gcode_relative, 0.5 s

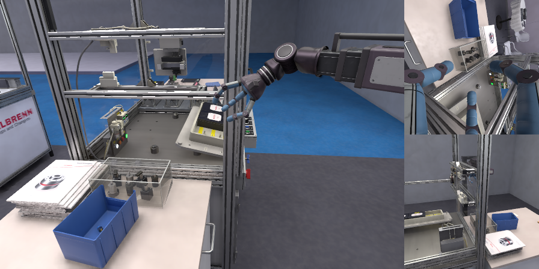R 640 -273 396, 77 14 -62, 53 -69 50, 66, tips 0 -41 147, 36 20 147, -35 21 146. Camera 608 503 669, 12 -90 -43, -99 -12 -3

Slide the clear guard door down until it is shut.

G91 G1 X-91.2 Y-74.0 Z16.8 A8.8 B-2.9 C-7.9 S65.7
